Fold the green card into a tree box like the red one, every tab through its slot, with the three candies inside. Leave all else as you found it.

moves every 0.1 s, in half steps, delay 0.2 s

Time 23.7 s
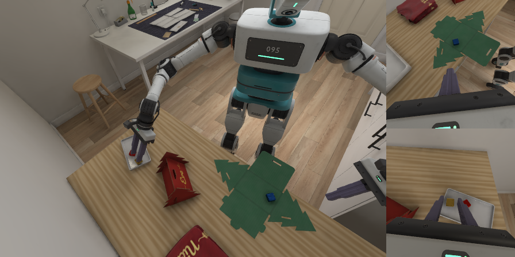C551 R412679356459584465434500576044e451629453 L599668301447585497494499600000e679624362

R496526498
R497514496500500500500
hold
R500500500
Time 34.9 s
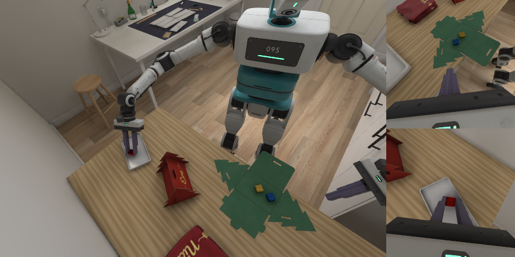C551 R403686366490585448402500519029e448626466 L599668301447585497494499600000e679624362

R500462500
hold
hold
hold
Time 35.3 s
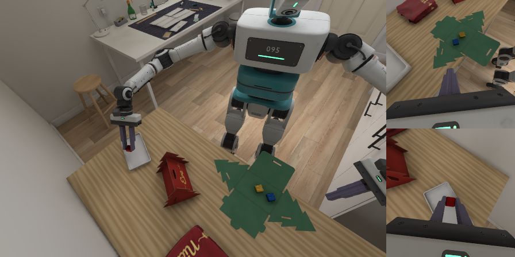C551 R403677366490585448402500519029e447623467 L599668301447585497494499600000e679624362

R538478488500498500505
R573452476500494500500
R584438476500494500500
R580432476501494498500
R575428476501494498500
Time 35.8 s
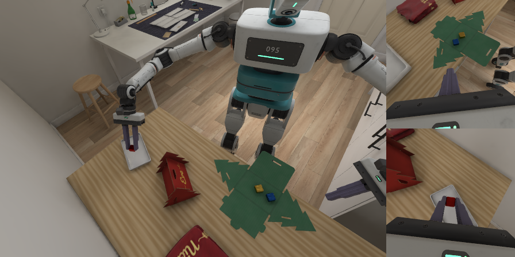C551 R410673364490585447401499517029e447622468 L599668301447585497494499600000e679624362

R571424476500492500500
R573428476500492500500
R578434475501494498500
R586450472501494498500
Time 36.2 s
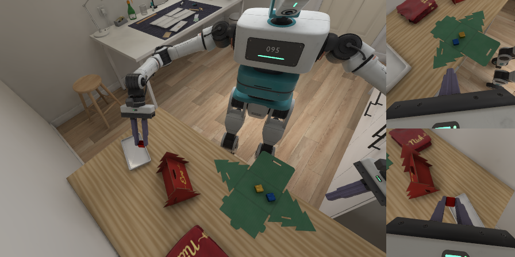C551 R427657359493585447401499513029e446618466 L599668301447585497494499600000e679624362

R597468469498494499500
R600484468498494499500
R601494469500494500500
R601500469500492500500
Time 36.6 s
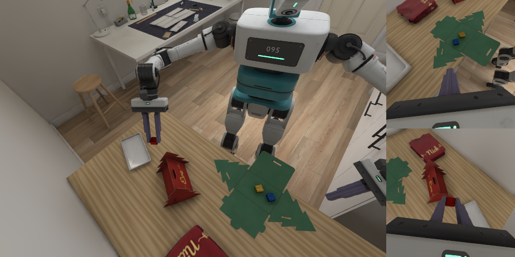C551 R446646353495585447400500508029e446618458 L599668301447585497494499600000e679624362

R602502467500492500500
R602502467501494498500
R601506469501494498500
R599516470498494499500
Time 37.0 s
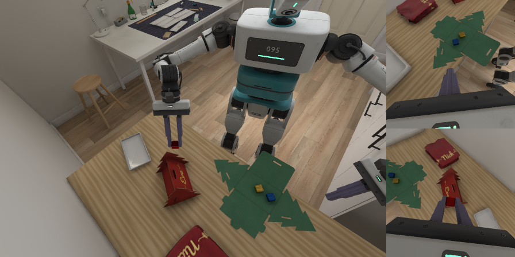C551 R468645346498585447400499503029e449620447 L599668301447585497494499600000e679624362

R597526469498494499500
R594538469500494500500
R591546470500494500500
R591550472498492499500
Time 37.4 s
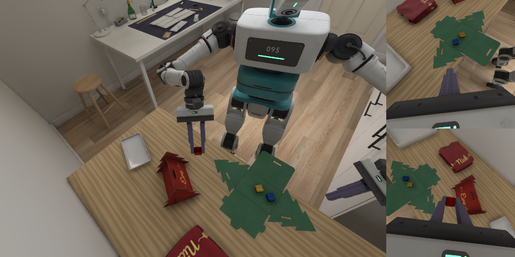C551 R490648339500585447400500499029e456624434 L599668301447585497494500600000e679624362

R590552474498492499500
R588552473500494500500
R588552473500494500500
R585554474500494500500
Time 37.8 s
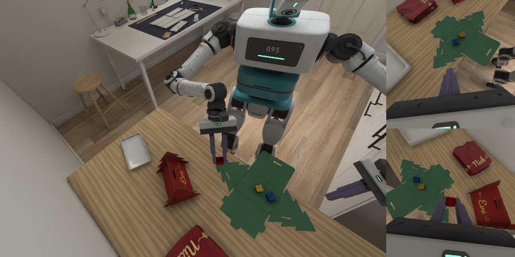C551 R510659333503585447400500494029e465630424 L599668301447585497494500600000e679624362

R581560474498494499500
R570572477
R556580483498496499500
R536570491
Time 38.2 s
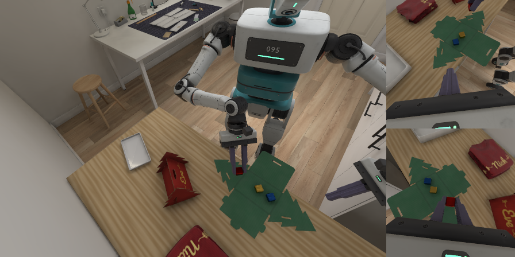C551 R529672327505585447401500490029e476635416 L599668301447585497494500600000e679624362

R518552496
R505532498
R503516499500500500510
hold
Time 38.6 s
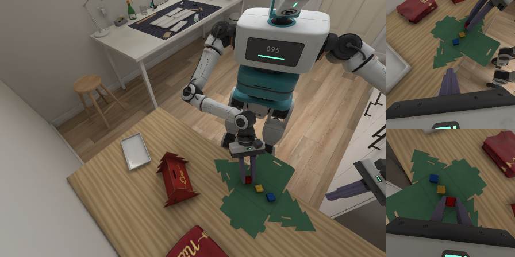C551 R538687325506584447401500488029e483641415 L599668301447585497494499600000e679624362

hold
hold
hold
hold
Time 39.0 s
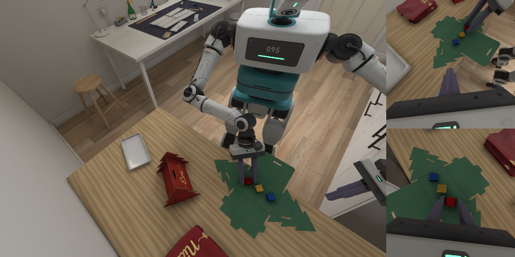C551 R538689325506584447401500488039e483642415 L599668301447585497494499600000e679624362

R500486500 L477502497500496500500
R503472504 L450506492500492500500
R513460514500496500500 L424508490498490499500
R527458523503490499500 L409510489498490499500
R536470532503482499500 L401510488500490500500
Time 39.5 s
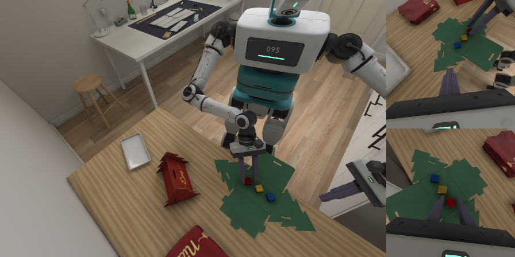C551 R539685326506584447401500488039e483641415 L592669300447585495490499599000e676626360

R543486540502478501461 L399512487500490500500
R547498544502476501500 L401512488500490500500
R549500545502476501500 L403510488499490502500
R547502544503476499500 L401510488497490501500
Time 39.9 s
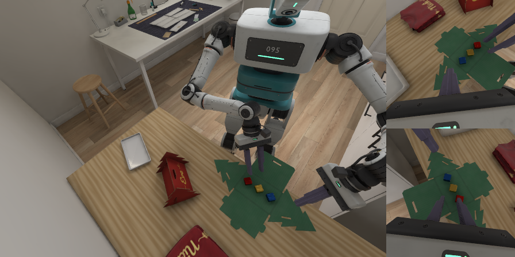C551 R547679333513585449403500474039e482639414 L570672297448585492483499599000e661630353

R547504544503476499500e504512506 L401512488498490499500
R547504544503476499500 L401512488500490500500
R549502545503476499500 L402510486499490502500
R547502544500476500500 L402510486497490501500
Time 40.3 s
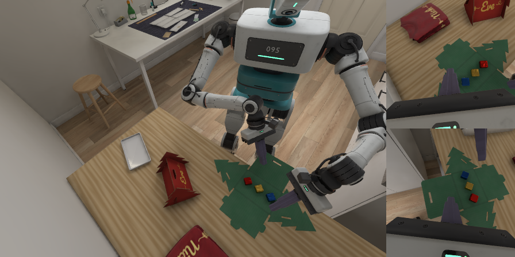C551 R557680343522586454410500457000e482641415 L549674294449585488476499597000e643632348

R547502544500476500500 L403512488498490499500
R547506544503476499500 L403512488500490500500
R547512544503476499500 L404514487499490502500
R541524539503476499500 L410530488499490502500
